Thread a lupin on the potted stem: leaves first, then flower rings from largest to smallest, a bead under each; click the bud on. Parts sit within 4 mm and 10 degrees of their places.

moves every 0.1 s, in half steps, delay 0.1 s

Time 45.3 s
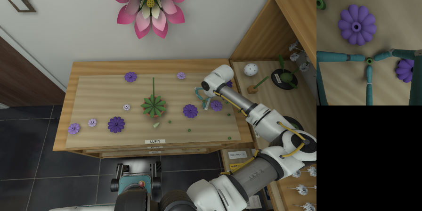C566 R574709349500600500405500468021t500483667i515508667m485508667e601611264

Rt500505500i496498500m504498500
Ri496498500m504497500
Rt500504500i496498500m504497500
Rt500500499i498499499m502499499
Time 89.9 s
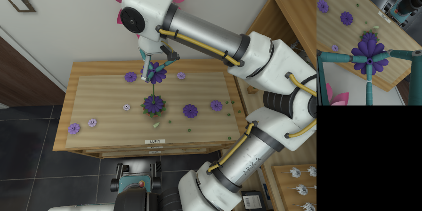C566 R497617334500600500401500485013t500488667i512507667m490506667e570563282

hold
hold
R496512499
R496526499
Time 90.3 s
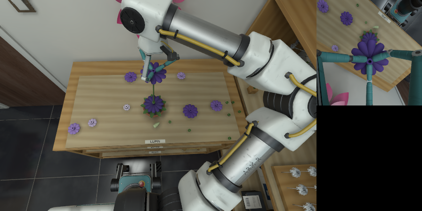C566 R497617334500600500401500485013t500488667i512507667m490506667e570563282

R496534499
R497534497
R497528497
R497526497
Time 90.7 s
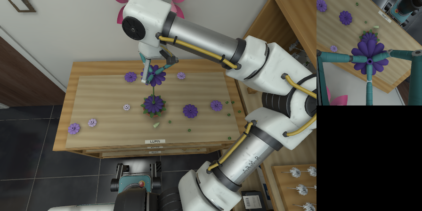C566 R497623334500600500401500485013t500488667i512507667m490506667e571565283

R498528499
R498532499
R499524497
R497514497
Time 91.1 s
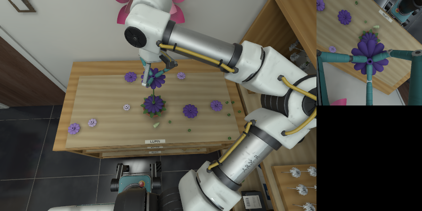C566 R497628334500600500401500485013t500488667i512507667m490506667e572568283

hold
hold
hold
R499512497
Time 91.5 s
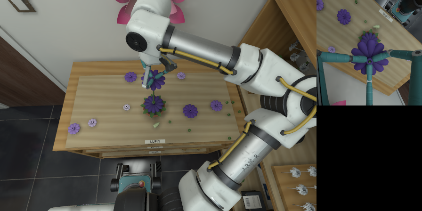C566 R497629334500600500401500485013t500488667i512507667m490506667e572568284

R499528497e509510499
R499554497
R497572497
R497584497
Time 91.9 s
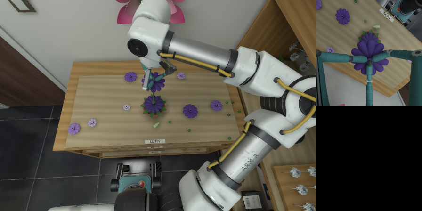C566 R497636334500600500401500485013t500488667i512507667m490506667e573570284

R497586497
R499574497e515532507
R497558497
R499536497
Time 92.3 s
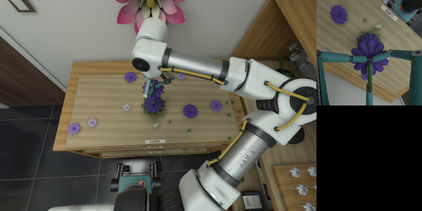C566 R497648334500600499401500485013t500488667i512507667m490506667e575575286

hold
hold
hold
hold
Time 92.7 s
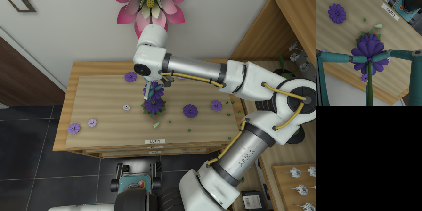C566 R497652334500600500401500485013t500488667i512507667m490506667e575576286

Rt500501500m501500500
Rt500495507i502501506m497502506
Rt500466528i527515527m471517528
Rt500435533i554531533m444532533
Rt500431522i564537522m435537522
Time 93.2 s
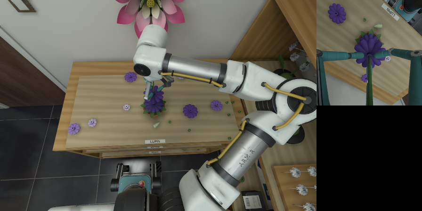C566 R497652334500600500401500485051t500467687i527515686m474516687e575576286

Rt500457506
hold
Rt500492499i506503499m494503499
Rt500494499
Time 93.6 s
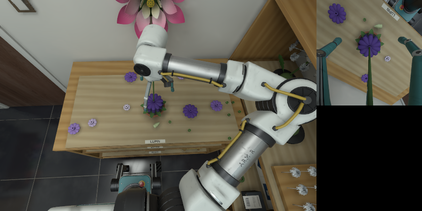C566 R497652334500600500401500485173t500409701i582547700m419547700e575576286

R496494499t500500499i497499500m503498500
R496482499t500509499i491495500m509495500
R496466499t500511500i489494500m510494500
R499438497t500511500i490494500m510494500
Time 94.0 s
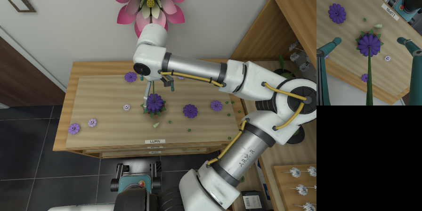C566 R497650334500600500401500485160t500414699i575543700m425543700e575576286

R499410497t500512500i490494500m510494500e492466485
R499380497t500511500i490494500m510494500e487454481
R497364497t500511500i490494500m510494500e481448481
R495360496t500512500i490494500m510494500e477452486
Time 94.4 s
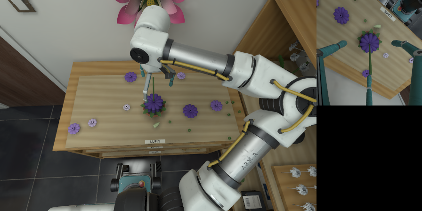C566 R497633334500600500401500485131t500428700i562536700m438536700e573569284

R499370497t500511500i490494500m510494500e479458487
R513394498t500511500i490494500m510494500e490470486
R532422500500502500500t500512500i490494500m510494500e507484479
R566454503500506500500t500512500i490494500m510494500
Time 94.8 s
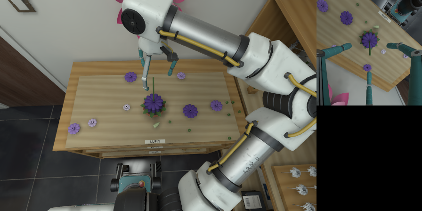C566 R498617334500600500401500485106t500440700i551529700m449529700e570563282

R599480508500512500500t500512500i489494500m510494500
R623504510501522498500t500512500i489494500m511494500
R637520512501532498500t500512500i489494500m511494500e570546454
R640532511501538498500t500512500i490494500m511494500e572552450
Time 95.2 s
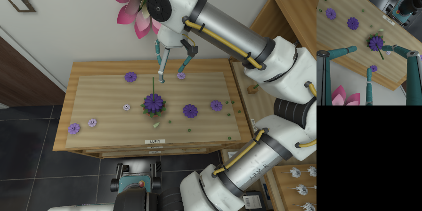C566 R516614336500600500400500495071t500459700i537521700m463521700e580568275

R640540511500540500500t500512500i490494500m511494500e567554451
R638552510500540500500t500512500i489494500m511494500e564560454
R633562511499542497500t500513500i489494500m511494500e560564455
R630572510499542497500t500506500i489494500m510494500e555566455
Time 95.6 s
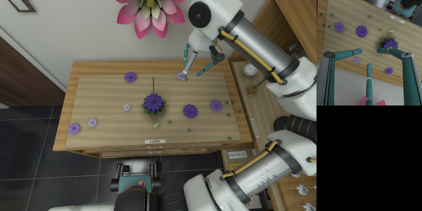C566 R539622339499600500402499518041t500474700i524514700m477514700e590576267

R625578510501542498500t500506500i495497500m505497500e548562459
R621582509501540498500t500502500i499499500m501499500
R620586508501540498500t500507498i495497498m506497498
R615590509501540498500t500501500i498499500m502499500
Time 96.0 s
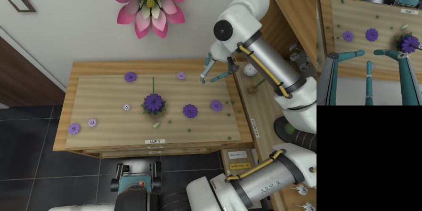C566 R560635341499600500408500540028t500480699i518510699m482510699e598586261

R613592508501542498500t500504499i495497499m505497499
R611594508501542498500t500498501i501501501m498501501
R611596508501542498500e520544471
R609600507501540498500
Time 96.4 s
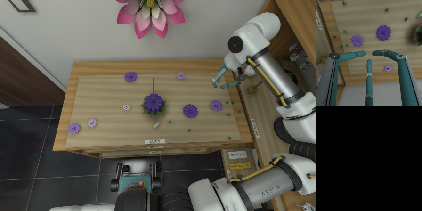C566 R578651343499600499420500560024t500481699i515509699m484509699e602595256

R609600509501540498500
R607600508503540499500
R607602508503542499500
R605604508501542498500
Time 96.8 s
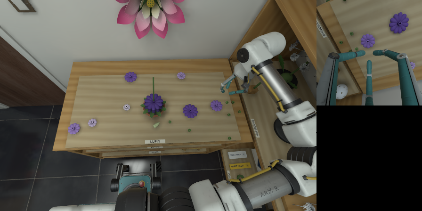C566 R594666345499600500433500575025t500481700i516509699m483510699e604600253

R603604507501540498500
R597600507501538498500e496516518
R591592505501536498500
R575576504503528499500
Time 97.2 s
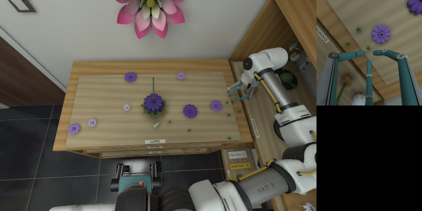C566 R612685347499600499454501589025t500481700i516509699m483510699e604605255

R556558502503518499500
R534534501
hold
hold
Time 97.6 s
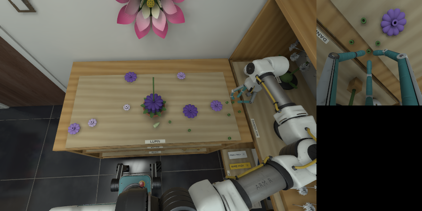C566 R620693347500600500461500592025t500481700i516509699m483510699e604606256

hold
hold
R507506498500492500500
R515516499500482500500
R523530499500474500500
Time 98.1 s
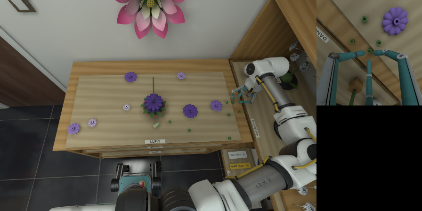C566 R621694348500600500458500591025t500481700i516509699m483510699e604606257

R524538498500472500500
R516538497500478500500
R508532496
R501520498
